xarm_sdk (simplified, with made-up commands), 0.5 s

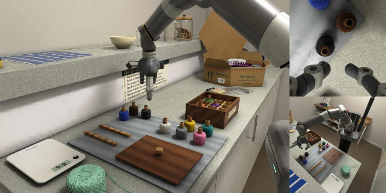R 618 -382 125, 3 -10 -99, 38 -92 10, 23, tips 0 -24 176, 30 125 157, 0 22 179, -30 125 157. Base. Camera 285 567 442, 33 -89 -31, -94 -35 -1
arm.set_servo_cartesian([618.0, -381.6, 124.7, 174.0, 0.3, 22.3])
arm.set_gripper_position(130)
arm.move_thumb(0.0, -24.3, 176.2)
arm.move_index(30.3, 124.5, 157.1)
arm.move_middle(0.0, 22.3, 178.7)
arm.move_ring(-30.3, 124.7, 157.1)
base.move(0.0, 0.0, 0.0)

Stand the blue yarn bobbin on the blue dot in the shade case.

arm.set_servo_cartesian([704.4, -310.6, 118.5, 174.9, -0.1, 20.3])
arm.set_gripper_position(131)
arm.move_thumb(0.0, -24.5, 176.2)
arm.move_index(30.3, 124.0, 157.9)
arm.move_middle(0.0, 22.4, 178.6)
arm.move_ring(-30.3, 124.7, 157.2)
